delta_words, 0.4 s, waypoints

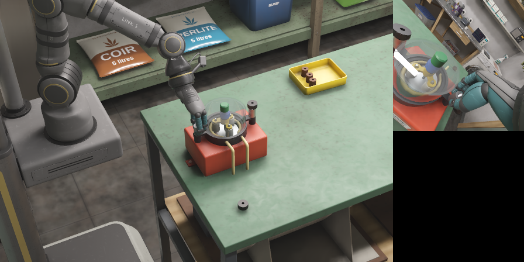R -47 1062 1251, 0 100 0, 41 0 -91, 10, tips 12 28 105, 20 49 105, 5 51 105. Base. Camera 1173, -3 65 76, 100 5 0

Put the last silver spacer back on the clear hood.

R down 2 tipaway 0 close 10t502509497i499495498m500496498 B500500500
